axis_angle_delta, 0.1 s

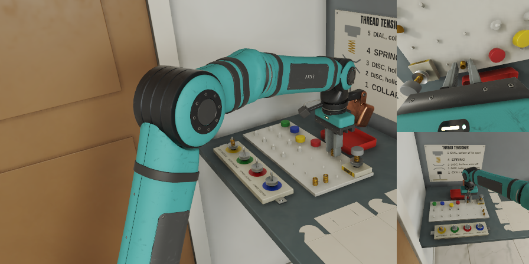R 770 368 30, 0 0 -100, -1 100 0, 23. Camera 163 -444 600, 24 87 -43, 94 -32 -14

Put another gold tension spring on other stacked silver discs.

position: 0.1 0.1 -0.1; gripper: 0.9
